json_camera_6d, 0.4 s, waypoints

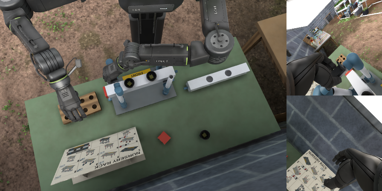R -226 49 748, 11 47 88, 37 80 -47, 52, tips 13 7 105, 18 71 105, 3 71 106, -11 72 102, -23 74 92. L -133 -90 906, 1 25 97, 97 -24 5, 16, tips 13 -23 104, 18 -52 106, 3 -52 105, -11 -51 102, -23 -50 92. Base. Camera 1215, 0 -25 -97
{"right": {"position": [-0.226, 0.049, 0.748], "rotation": [0.921, -0.378, 0.090, 0.374, 0.798, -0.472], "gripper": 0.052, "thumb": [0.013, 0.007, 0.105], "index": [0.018, 0.071, 0.105], "middle": [0.003, 0.071, 0.106], "ring": [-0.011, 0.072, 0.102], "little": [-0.023, 0.074, 0.092]}, "left": {"position": [-0.133, -0.090, 0.906], "rotation": [-0.241, -0.940, 0.242, 0.970, -0.236, 0.051], "gripper": 0.016, "thumb": [0.013, -0.023, 0.104], "index": [0.018, -0.052, 0.106], "middle": [0.003, -0.052, 0.105], "ring": [-0.011, -0.051, 0.102], "little": [-0.023, -0.050, 0.092]}, "base": [0.000, 0.000, 0.000]}

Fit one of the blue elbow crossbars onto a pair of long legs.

{"right": {"position": [-0.224, 0.049, 0.748], "rotation": [0.921, -0.379, 0.090, 0.375, 0.798, -0.472], "gripper": 0.052, "thumb": [0.013, 0.007, 0.105], "index": [0.018, 0.072, 0.105], "middle": [0.003, 0.071, 0.106], "ring": [-0.011, 0.072, 0.102], "little": [-0.023, 0.074, 0.092]}, "left": {"position": [-0.140, -0.091, 0.911], "rotation": [-0.221, -0.945, 0.241, 0.975, -0.215, 0.050], "gripper": 0.001, "thumb": [0.011, -0.045, 0.097], "index": [0.017, -0.038, 0.101], "middle": [0.003, -0.047, 0.103], "ring": [-0.010, -0.048, 0.101], "little": [-0.022, -0.049, 0.092]}, "base": [0.000, 0.000, 0.000]}
